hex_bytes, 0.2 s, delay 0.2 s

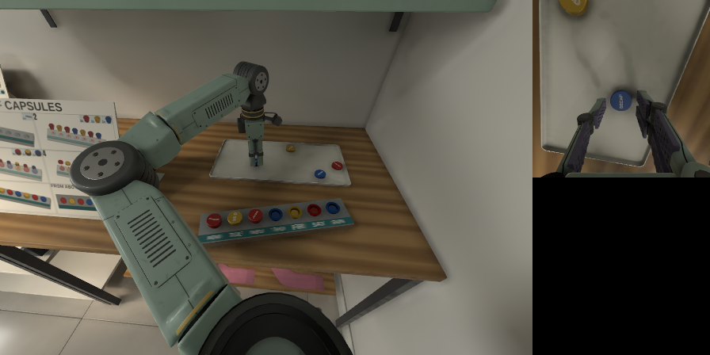R -37 405 519, 0 100 0, 14 0 -99, 47. Base. Head 6 45. Camera 1247, 0 70 71, 100 0 0

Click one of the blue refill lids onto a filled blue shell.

8027FF8258008008009B3800800800800800
